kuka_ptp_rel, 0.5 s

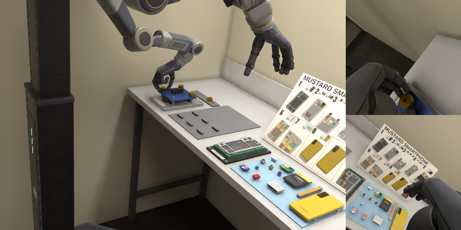R joints -6 102 87 118 -67 -100 -110, 355 -416 381, 0 0 -100, 100 0 0, 96, tips 15 -12 123, 21 106 124, 4 106 125, -13 107 122, -28 104 102. L joints -10 43 27 37 -36 -110 151, 463 263 60, 0 0 -100, 93 -37 0, 29, tips 15 -25 125, 24 -69 125, 6 -68 125, -10 -40 66, -22 -39 59. Torso joints 752. Base. Camera -397 -1120 679, 51 75 -42, 85 -51 10

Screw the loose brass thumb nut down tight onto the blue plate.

R: PTP_REL {A1 0.04, A2 0.01, A3 -0.01, A4 0.03, A5 -0.02, A6 -0.05, A7 -0.06}
L: PTP_REL {A1 -1.55, A2 -2.48, A3 -2.76, A4 3.44, A5 -0.92, A6 0.54, A7 -6.70}
L: GRIP(2.9)
L: SET_thumb({thumb_x 2.5, thumb_y -27.4, thumb_z -10.1})
L: SET_index({index_x -1.6, index_y 12.6, index_z -3.3})
L: SET_middle({middle_x -0.5, middle_y 13.0, middle_z -5.1})
L: SET_ring({ring_x 0.0, ring_y 0.0, ring_z -2.8})
L: SET_little({little_x 0.8, little_y 0.0, little_z -2.7})
